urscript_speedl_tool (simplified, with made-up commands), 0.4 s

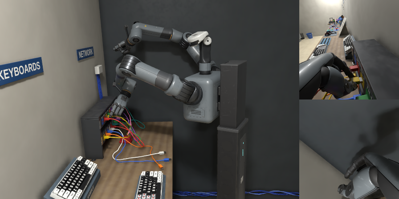R -235 115 1863, -90 42 16, 29 27 92, 9, tips 26 28 124, 25 64 125, 6 44 75, -13 40 67. L -246 468 1508, -53 85 -6, -8 2 100, 0, tips 22 -39 123, 25 -64 125, 6 -43 75, -13 -40 67. Base. Camera 674, -1 25 97, 100 5 0

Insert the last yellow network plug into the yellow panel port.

right: speedl(in_tool([0.000, 0.000, 0.000, 0.00, 0.00, 0.00]), a=5)
right: rq_move(229)
right: set_thumb([0.000, 0.000, 0.000])
right: set_index([0.000, 0.000, 0.000])
right: set_middle([0.000, 0.000, 0.000])
right: set_ring([0.000, 0.000, 0.000])
left: speedl(in_tool([0.006, 0.001, 0.005, 0.00, 0.00, 0.00]), a=5)
left: rq_move(255)
left: set_thumb([0.000, 0.000, 0.000])
left: set_index([0.000, 0.000, 0.000])
left: set_middle([0.000, 0.000, 0.000])
left: set_ring([0.000, 0.000, 0.000])
set_base([0.000, 0.000, 0.000])
